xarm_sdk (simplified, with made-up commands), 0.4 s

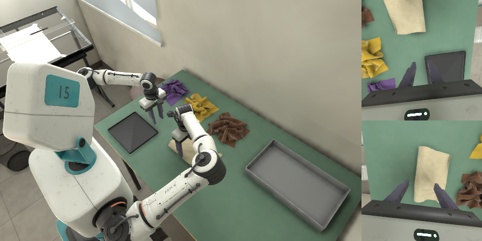R 478 -48 86, 0 0 -100, 100 1 0, 86. L 481 187 112, 0 0 -100, -100 -1 0, 40. Base. Camera 82 -532 1025, 40 52 -76, 74 -67 -7
right.set_servo_cartesian([477.5, -48.1, 85.9, -180.0, 0.2, 90.4])
right.set_gripper_position(572)
left.set_servo_cartesian([480.5, 186.6, 112.4, -179.8, 0.2, -89.7])
left.set_gripper_position(262)
base.move(0.0, 0.0, 0.0)

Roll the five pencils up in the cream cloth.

right.set_servo_cartesian([479.9, -44.7, 51.8, -180.0, 0.2, 90.4])
right.set_gripper_position(513)
left.set_servo_cartesian([480.7, 186.6, 112.4, -179.8, 0.2, -89.7])
base.move(-0.1, 0.0, 0.0)
